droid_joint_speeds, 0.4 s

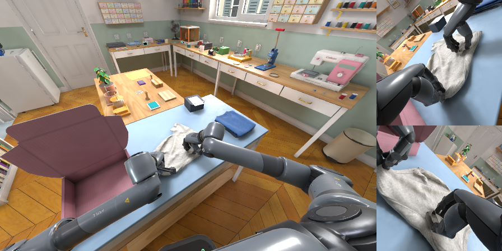R joints 20 55 -42 123 39 -58 25, 517 -134 25, 0 1 -100, 83 56 1, 25, tips 17 26 123, 25 67 124, 6 67 124, -14 67 121. L joints 25 39 -59 133 12 -90 65, 430 29 50, -6 0 -100, -98 19 6, 0, tips 16 -38 124, 24 -51 125, 6 -51 126, -13 -48 121. Torso joints 580. Base. Head -14 43. Camera 131 -21 580, 71 -18 -68, -25 -97 0

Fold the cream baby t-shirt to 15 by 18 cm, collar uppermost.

[0.00, 0.00, 0.00, 0.00, 0.00, 0.00, 0.00, 0.87, 0.000, 0.014, 0.000, 0.000, -0.014, 0.000, 0.000, -0.016, 0.000, 0.001, -0.017, -0.001, 0.00, 0.00, 0.00, 0.00, 0.00, 0.00, 0.00, 1.00, 0.000, 0.000, 0.000, 0.000, 0.000, 0.000, 0.000, 0.000, 0.000, 0.000, 0.000, 0.000, 0.000, 0.000, 0.000, 0.000, 0.00, 0.00]
